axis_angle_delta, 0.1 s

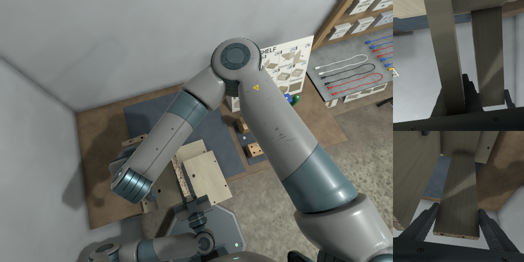R 501 110 1160, 59 4 -81, -5 100 1, 84. L 396 4 1049, 100 5 1, -5 100 0, 18. Base. Camera 264 -19 1810, 33 -11 -94, -32 -95 0

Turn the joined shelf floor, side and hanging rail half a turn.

right position: 0.0 -0.1 0.1; gripper: 10.8
left position: 0.0 0.0 0.2; rotation: -0.50 -0.84 0.20 0.6; gripper: 0.0
base: 0.0 0.0 0.0
